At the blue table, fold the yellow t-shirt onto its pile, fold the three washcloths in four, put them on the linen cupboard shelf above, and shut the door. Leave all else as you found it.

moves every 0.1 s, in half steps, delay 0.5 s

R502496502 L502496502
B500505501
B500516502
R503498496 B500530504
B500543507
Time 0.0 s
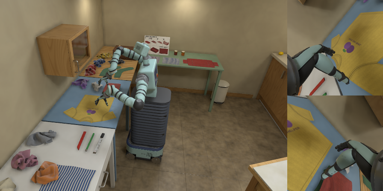C532 R409764713500600500401500515081t513490603i518589604m503590605e447692778 L418768631500600500599500485080t513510603i518411604m503411605e501732584

B500552508
B499556508
B499554508
L505494505 B500546507
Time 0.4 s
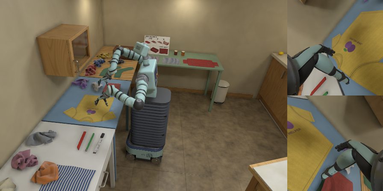C532 R408764709500600499401500515081t513490603i518589604m503590605e446692774 L418767628500600499599500485080t513510603i518411604m503411605e501732581

B500535505
B500521503
hold
hold
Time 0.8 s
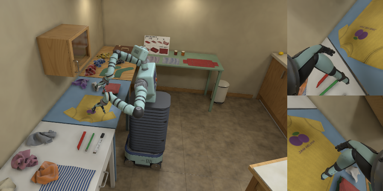C532 R405765681500600500401500512081t513490603i518589604m503590605e442692751 L416768600500600501599500488080t513510603i518411604m503411605e501732559

hold
hold
hold
hold
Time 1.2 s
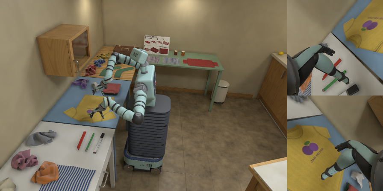C532 R404764666500600500401500511081t513490603i518589604m503590605e439692735 L416768585500600501599500489080t513510603i518411604m503411605e501731543

hold
hold
hold
R502506502e499502492 L502506502e498496500
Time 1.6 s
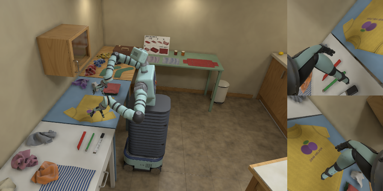C532 R404764668500600500401500511081t513490603i518589604m503590605e439692734 L416768587500600500599500489080t513510603i518411604m503411605e501732543

R500524500e498508486 L502524500e498500498
R500542500500500498500e494520485 L500540498500500498500e498518498
R500550502e492528487 L498550500e494534501
R500548502e491530489 L499550504e498538502
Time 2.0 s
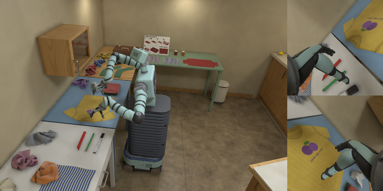C532 R404764668500600500401500511081t513490603i518589604m503590605e439692734 L416768586500600500599500489080t513510603i518411604m503411605e501732543

R504544503e489530490 L503542504e500546500
R506530503e493524491 L506528503e500540502
R506516501500500502500e497518494 L506518501500500502500e502536502
R506508501500500502500e501510494 Le500528500
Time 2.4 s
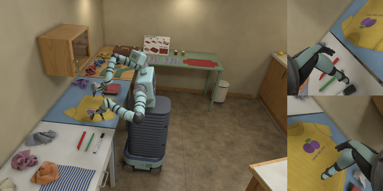C532 R404772668501600500401501511081t513490603i518589604m503590605e438694732 L416775586501600501599499489080t513510603i518411604m503411605e501733543

R502496500e503498494
hold
hold
hold
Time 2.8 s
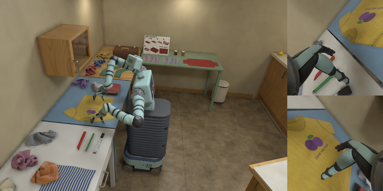C532 R403782668501600500401501511081t513490603i518589604m503590605e437700730 L416785586501600500599499489080t513510603i518411604m503411605e501742543

hold
hold
R508502497495504495500
R519506490485508488500e495508505
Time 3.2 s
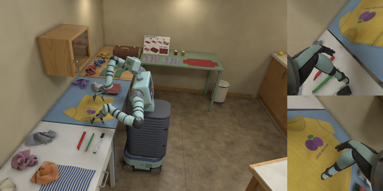C532 R404782668500600500401500511081t513490603i518589604m503590605e437700730 L416785586501600500599500489080t513510603i518411604m503411605e502745544

R529510482474514480500e495510507
R538510473465522471500e492514511
R545508464457530462500e490518517
R552500454450538453500e489518519
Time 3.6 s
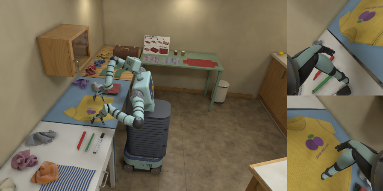C532 R404782667501600499401501511081t513490603i518589604m503590605e437700729 L416785586501600500599499489080t513510603i518411604m503411605e502745544

R558492445443546444500e487526522
R557476435436556435500e486532528
R549456432431566424500e485532536
R533434432429576414500e487534539
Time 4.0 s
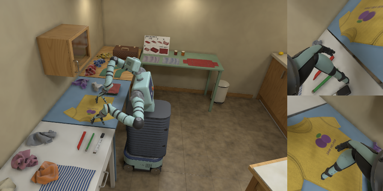C532 R411784661517596477405522522081t513490603i518589604m503590605e436702731 L416785586501600500599499489080t513510603i518411604m503411605e502745544

R514414437428584402500e487540539
R488402450430588390500e488542543
R458394468429592382500
R428398493430596374500
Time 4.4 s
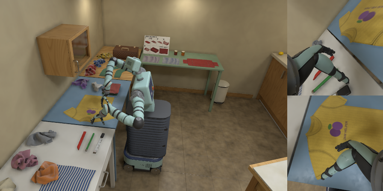C532 R424781646535562429438572532081t513490603i518589604m503590605e434706736 L416785586501600500599499489080t513510603i518411604m503411605e502745544

R405412520429594366500
R387432546427592363500
R377456575429592369500
R380482599429590378500
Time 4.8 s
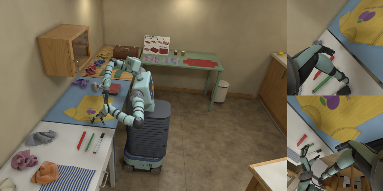C532 R423760632497498400522598498081t513490603i518589604m503590605e432713744 L416785586501600500599499489080t513510603i518411604m503411605e502745544

R392512617433590384500
R410538629438588393500
R436558635443588400500e512540544
R462572632450584409500e515530540
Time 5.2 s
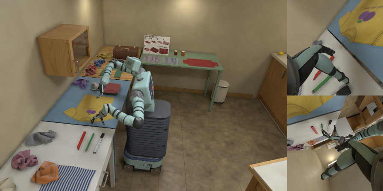C532 R398742639424495435562524425081t513490603i518589604m503590605e431722754 L416785586501600500599499489080t513510603i518411604m503411605e502745544

R485576625458580418500e515528536
R505574614468574425500e516526534
R521568602474566434500e514524528
R531560589481560443500e515520526
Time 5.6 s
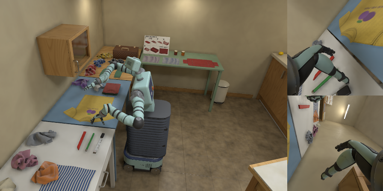C532 R375749666416551483489453412081t513490603i518589604m503590605e433731765 L416785586501600500599499489080t513510603i518411604m503411605e502745544

R536550577486552452500e513516522
R538538564491542460500e512514518
R534528551494534467500e508512513
R527520538497526475500e507508509
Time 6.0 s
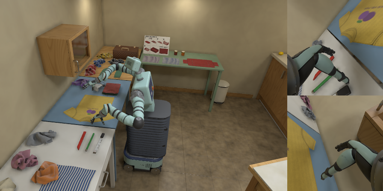C532 R374767693456590500420461454081t513490603i518589604m503590605e436737773 L416785586501600500599499489080t513510603i518411604m503411605e502745544

R521512525498518484500e503506504
R514504514499510492500e502504502
R507502507501504496500
hold
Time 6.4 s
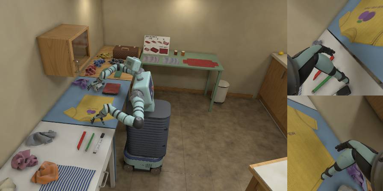C532 R382778708489599500401489490081t513490603i518589604m503590605e440740779 L416785586501600500599499489080t513510603i518411604m503411605e502745544

hold
hold
hold
R504494503
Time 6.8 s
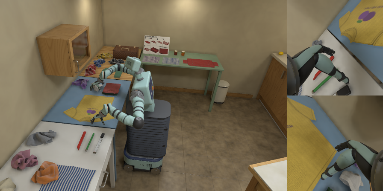C532 R386781713500600500400500501081t513490603i518589604m503590605e441742781 L416785586501600500599499489080t513510603i518411604m503411605e502745544

hold
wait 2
Le496516497
Le496542501
Le494552503
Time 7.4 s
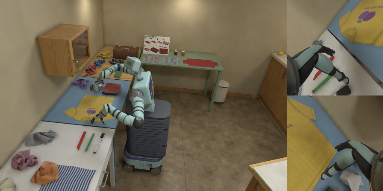C532 R386781713500600500400500501081t513490603i518589604m503590605e441741781 L416785586501600500599499489080t513510603i518411604m503411605e502745544

Le489554507
Rt500505501i500495501m500494500 L499496504t500495501i500505501m500506500e485544506
R497498504t500511501i500489501m500489500 L490496511t500489501i500511501m500511500
R491500507t500511501i500488501m500488500 L477496519t500489501i500513501m500512500
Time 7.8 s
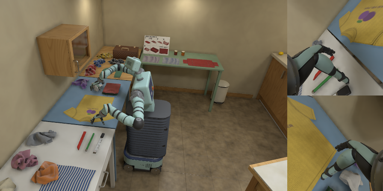C532 R387781713500600500400500501081t513490603i518589604m503590605e441741781 L416785586501600500599499489080t513510603i518411604m503411605e502747544

R485502508500502500500t500512500i500489500m500488500 L462496531500500502500t500488500i500511500m500512500
R481506510t500511500i500489500m500488500 L446498541t500489500i500511500m500512500
R477508509500504500500t500501500i500501500m500499500 L435498548t500499500i500499500m500501500e411442504
R476510511t500511500i500494500m500496500 L431496549t500489500i500506500m500504500e405440514
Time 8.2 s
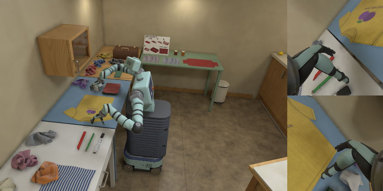C532 R386781713500600500400500501081t513493604i518585605m503586605e441741781 L416785587501600500599499489080t513507604i518415605m504414605e500758545

R476512511500504502500t500502500i500498500 L431496547t500498500i500502500e409468520
R479514509500504502500t500503500m500495500 L436498544t500497500m500505500e414516525
R481512508500504502500t500505499i500497499 L436496544t500494499i500504499
R483514508500504500500t501520497i500487498m500494499 L440498544t501479496i500513498m500507499
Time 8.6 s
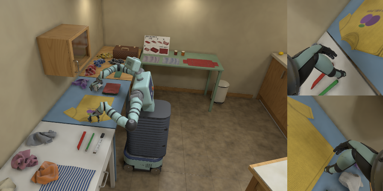C532 R382782714500600500400500503051t513507605i518571606m503571605e441742781 L405786594500600500599500489051t513493605i518430606m504429605e489751544

R485516508500504500500t500503500i500497500m500498500 L444500543t500497500i500502500m500502500
R485516506500504502500t500495500i500502500m500501500 L446500541500500502500t500506500i500497500m500499500
R487516504500504502500 L448502540t499511501
R489518505i500503500m500501500 L451502538i500497500
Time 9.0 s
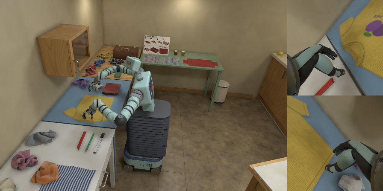C532 R377785716500600500400500506045t513511605i518569606m504568605e440745779 L390786604501600500599499489045t513489605i518432606m504432605e469745548

R492520503500502500500 L453504534
R494520501 L456510530
R494522503 L458522527
R496522503 L465532524
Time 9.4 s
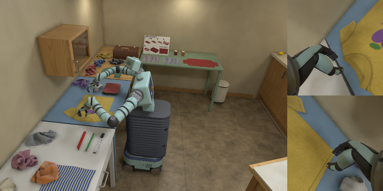C532 R373790717500600500400500509037t513516604i518565605m504566605e439747778 L377787613500600500599500489037t513484604i518435605m504434605e454755556

R498520502 L473542521
R500516500 L480540513
R502508500 L489526507
R502502500 L497512504
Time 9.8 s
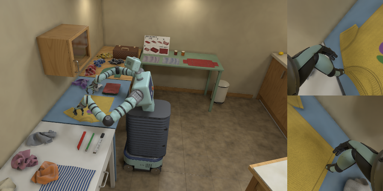C532 R370795718500600500401500510042t513513604i518566605m503567605e439750776 L366789620500600500599500489042t512488604i518433605m504433605e443760565

L502502502
hold
hold
L502496502
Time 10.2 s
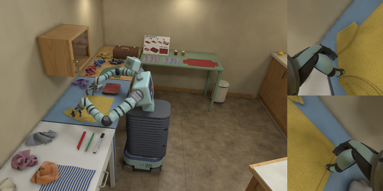C532 R369799718500600500401500510042t513512604i518566605m503567605e439753775 L360798623500600500599500489042t512488604i518433605m504433605e439766571

hold
L504492503
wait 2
L502496500
hold
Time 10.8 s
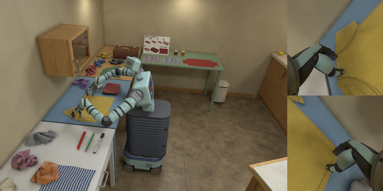C532 R369800718500600500401500510042t513512604i518566605m503567605e439753775 L360800624500600500599500489042t512488604i518433605m504433605e439767572

hold
R504498501 L502498500
R504500501 L502500500
R502500502 L502502502
R502500502 L502502502
R502500500
R502500500 L504498501
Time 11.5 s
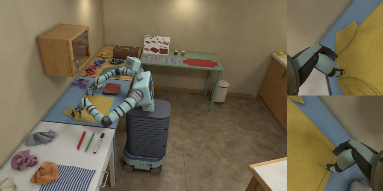C532 R369800718500600500401500510042t513512604i518566605m503567605e439753775 L360799624500600500599500489042t512488604i518433605m504433605e439767572

L504498501
R504500501 L502498500
L502498500
R502500500 L502498500
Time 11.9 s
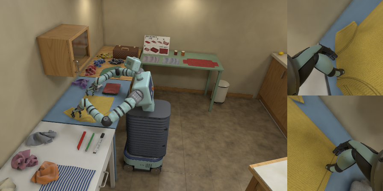C532 R369800718500600500401500510042t513512604i518566605m503567605e439754775 L360800624500600500599500489042t512488604i518433605m504433605e439768572

hold
hold
hold
L502498502
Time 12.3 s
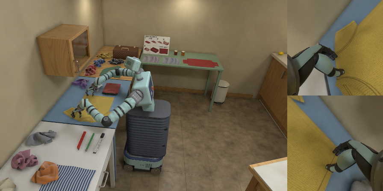C532 R369801718500600500401500510042t513512604i518566605m503567605e439754775 L360801624500600500599500489042t512488604i518433605m504433605e439768572

R502500502500500502500 L502500502500500502500
R502502502 L503502504
R504502501499500504500 L503504504500498502500
R504500501 L503504504
R504502501500500502500
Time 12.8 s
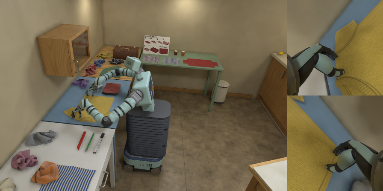C532 R369802718500600500401500510042t513512604i518566605m503567605e439754775 L360801624500600500599500489042t512488604i518433605m504433605e439768572

R502504500500500502500 L501500504
R502506500t500499501
L502500502t501500500
hold
